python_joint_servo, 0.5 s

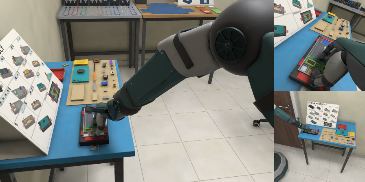R joints -57 51 88 -2 37, 407 603 21, -20 36 -91, 88 48 0, 19, tips 16 23 107, 17 70 108, 6 44 70. Torso joints 600. Base. Camera -108 284 542, 81 27 -53, 34 -94 3
arm.servo_j([-1.002, 0.888, 1.536, -0.034, 0.644])
arm.gripper.move(0.019)
arm.move_thumb(0.016, 0.023, 0.107)
arm.move_index(0.017, 0.070, 0.108)
arm.move_middle(0.006, 0.044, 0.070)
torso.move(0.600)
base.move(0.000, 0.000, 0.000)

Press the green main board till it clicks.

arm.servo_j([-1.003, 0.877, 1.531, -0.012, 0.620])
arm.gripper.move(0.014)
arm.move_thumb(0.017, 0.028, 0.106)
arm.move_index(0.017, 0.065, 0.108)
arm.move_middle(0.006, 0.044, 0.074)
